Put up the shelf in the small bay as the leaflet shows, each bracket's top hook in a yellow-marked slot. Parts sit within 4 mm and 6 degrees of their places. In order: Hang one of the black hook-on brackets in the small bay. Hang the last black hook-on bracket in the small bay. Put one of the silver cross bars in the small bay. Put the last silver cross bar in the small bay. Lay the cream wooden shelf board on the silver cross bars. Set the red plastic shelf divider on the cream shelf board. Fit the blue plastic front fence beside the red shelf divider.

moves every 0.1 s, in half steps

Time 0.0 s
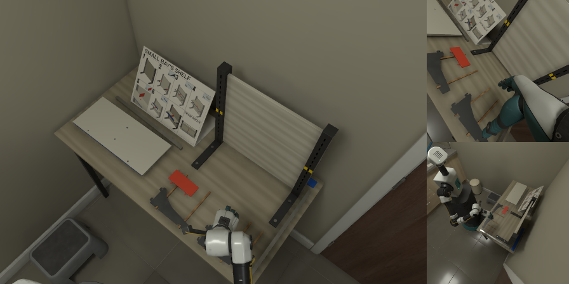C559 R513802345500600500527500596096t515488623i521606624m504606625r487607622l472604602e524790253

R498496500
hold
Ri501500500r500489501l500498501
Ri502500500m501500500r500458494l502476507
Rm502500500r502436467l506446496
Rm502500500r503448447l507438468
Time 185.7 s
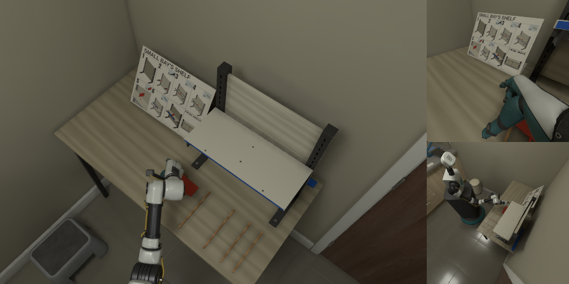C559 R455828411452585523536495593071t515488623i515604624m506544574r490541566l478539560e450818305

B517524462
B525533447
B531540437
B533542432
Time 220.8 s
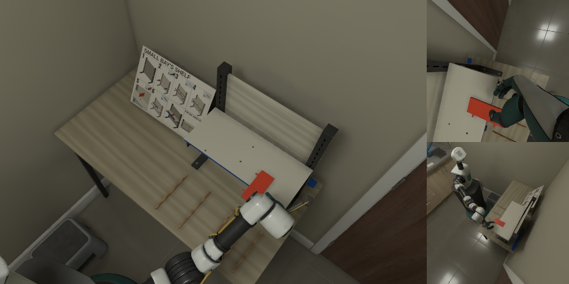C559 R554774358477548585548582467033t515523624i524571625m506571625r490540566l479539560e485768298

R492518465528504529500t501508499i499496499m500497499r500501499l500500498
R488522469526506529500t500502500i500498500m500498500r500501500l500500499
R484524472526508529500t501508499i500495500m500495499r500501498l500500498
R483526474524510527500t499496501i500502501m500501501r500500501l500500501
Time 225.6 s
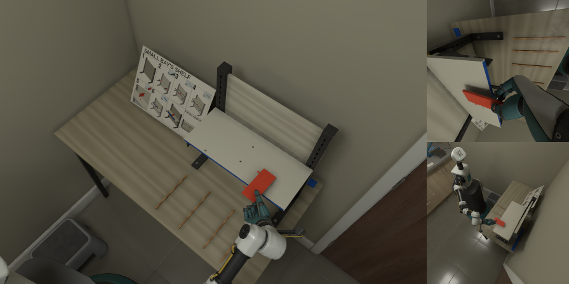C559 R543779366484500599500600500002t516537625i524555625m507554625r490540560l479540554e488786275

R496456499
R496462500
R496474500r500501498l500501498
hold
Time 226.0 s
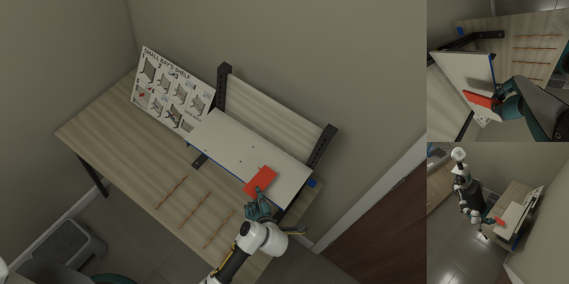C559 R543774367484500599500600500002t516537625i524555625m507554625r490541557l479540552e488783278

hold
Rr499501499l500501499
hold
R496492502497500494500
R496488513490500485500
R493482525483498476500
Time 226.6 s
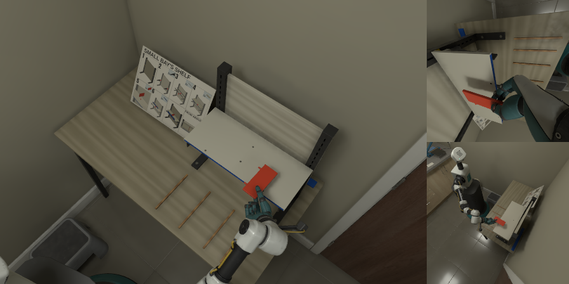C559 R543773367484503599504600498002t516537625i524555625m507554625r490542556l478542551e488782281

R491476537478498469500
R489472542473498463500
R487470544471500459500
R485468544469500460500
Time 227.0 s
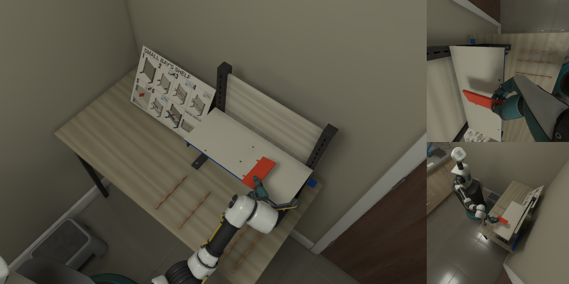C559 R542770376485524596528594481002t516537625i524555625m507554625r490542556l478542551e483778299

R483468542469500460500
R481468543469500460500
R481470543468500458500
R479470543468500458500
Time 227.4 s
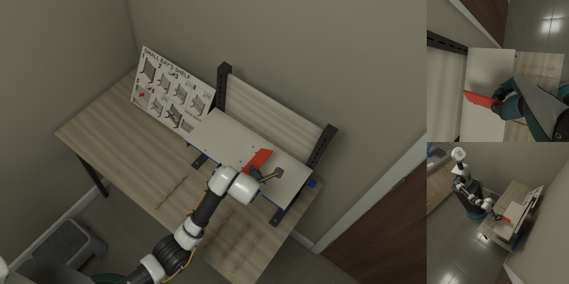C559 R540765384495547588552577462002t516537625i524555625m507554625r490542556l478542551e473771316

R479470543466502458500i498494498m499491496
R479470541467502460500
R479472539468500458500
R477474539468500458500
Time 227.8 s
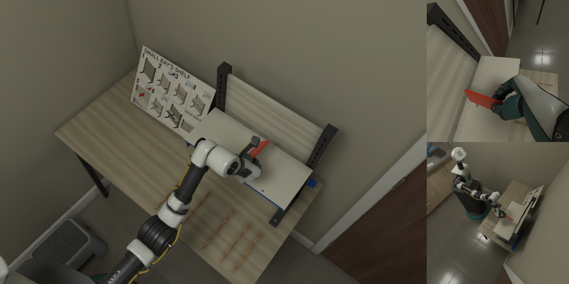C559 R537760392511565575570549448002t516537625i523555625m507553625r490542556l478542551e462764328

R477478539469500460500
R477482539469500460500
R476492537469500460500
R480510531473500465500
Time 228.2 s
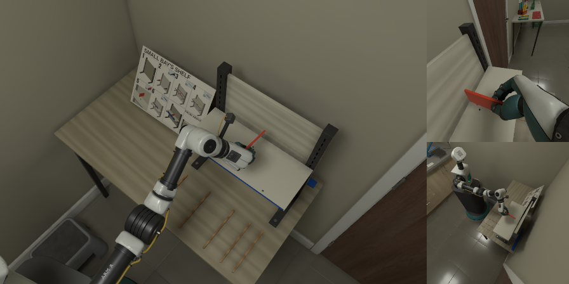C559 R534758399530575559579515441002t516537625i523555625m507553625r490542556l478542551e453760334

R485532522481500474500
R492548513488500485500
R497552504495500493500
R498536498
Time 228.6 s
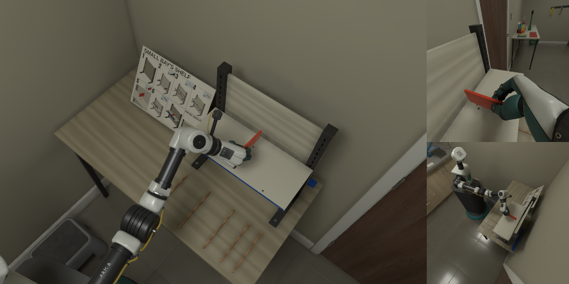C559 R533767403539576551580499440002t516537625i523555625m507553625r490542556l478542551e449766336

R496520497
hold
hold
hold
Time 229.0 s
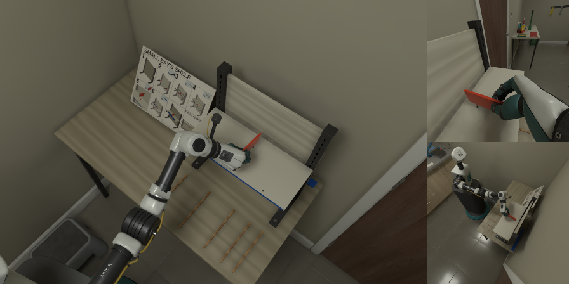C559 R532770403540576552580499440002t516537625i523555625m507553625r490542556l478542551e449769335

hold
R498498498500498498500
R496502497499494494500
R496504497499494494500
R496504497501494494500
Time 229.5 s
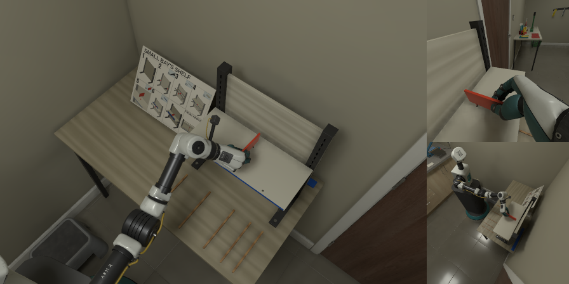C559 R532771403540575552582497442002t516537625i523555625m507553625r490542556l478542551e449773335

R498504496501494492500
R498506496501494492500
R498502498
R496500499500498498500t499513495i499494498m498492495
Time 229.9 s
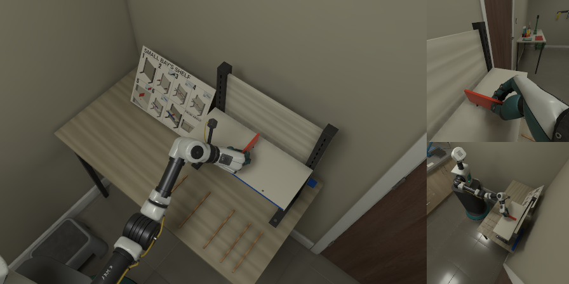C559 R533772402541573554583493445002t516537625i523555625m507553625r490542556l478542551e449778334

R496500499
R496502499
R496502499
R496504499
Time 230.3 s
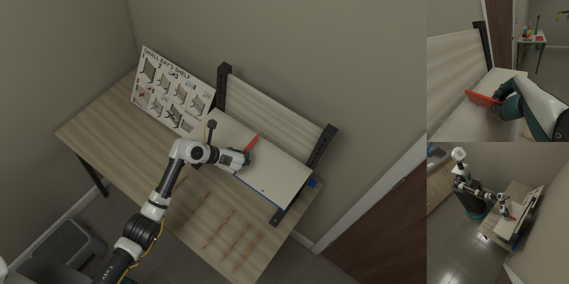C559 R532773402541573554584493446002t515537624i523555625m505553624r490542556l478542551e448779333

R498506498
R498506498
R498506498
R496504497
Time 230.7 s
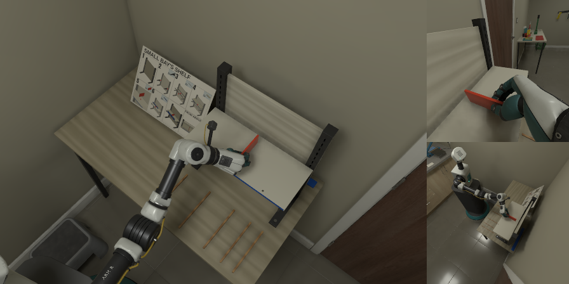C559 R533775403541573554584493446002t515536624i523555625m505553624r490542556l478542551e448780333

hold
hold
R496496499
hold
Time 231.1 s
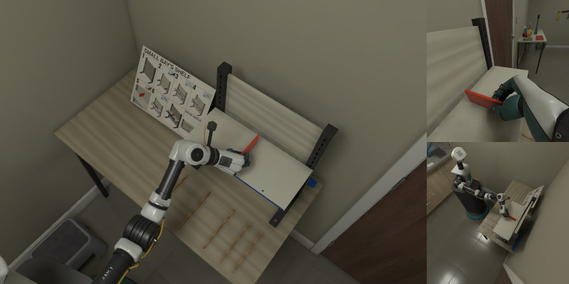C559 R533776403541573554584493446002t516537624i523555625m505553624r490542556l478542551e448780333

hold
R498496496
hold
hold
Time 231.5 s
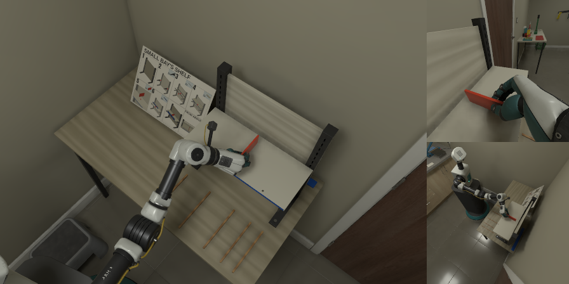C559 R533775402541573554584493446002t516536625i523555626m505553625r490542556l478542551e448780333

Rt499511497i499496499m500494498
Rt499504499i500498499m500498499
Rt500499500i500501500m500501500
Rt500497500i500503500m500503500
Rt500495500i500505500m500505500
Rt499490499i500511499m500512500r500498503l500499501
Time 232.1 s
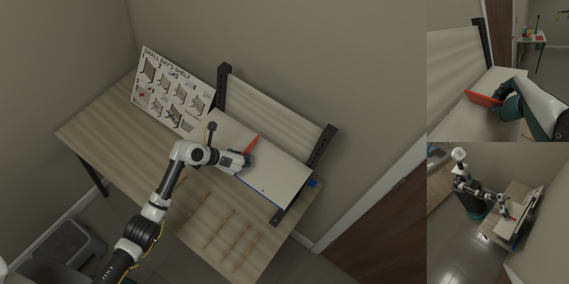C559 R533776402541573554584493446008t516533625i524558626m505556625r490542556l478542551e448780333

Rt500493500i500509500r500498506l501498505
Rt500496500i500506500m501507501r500498506l500499504
Rr500500503l500499503
Rr500500502l501498503
R496494497r500500502l501498503
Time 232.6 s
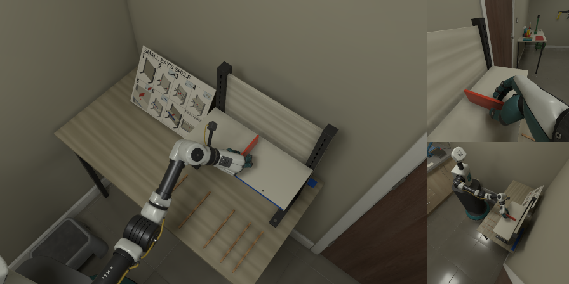C559 R533776402541573554584493446024t515527625i524567625m506566626r490540562l478539556e448780333

R488480487
R479464474r500500502l500500502
R471452465r500500502
R467456464500498498500
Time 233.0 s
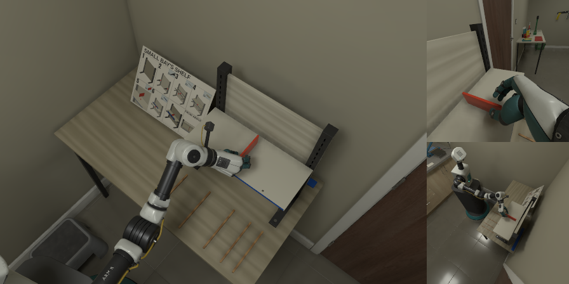C559 R530771399541573554584493446024t515527625i524567625m506566626r490540565l479538558e448782333

R459474459497488494500l500501501
R450496452497478488500
R443530447494466481500
R437558449493458475500
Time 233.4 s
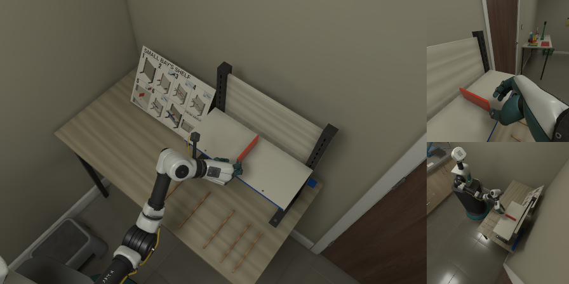C559 R521769389539571558590485458024t515527625i524567625m506566626r490540566l478539559e445796327

R433578452492452471500
R432586454492450471500
R430592454492450471500
R430594454492450471500
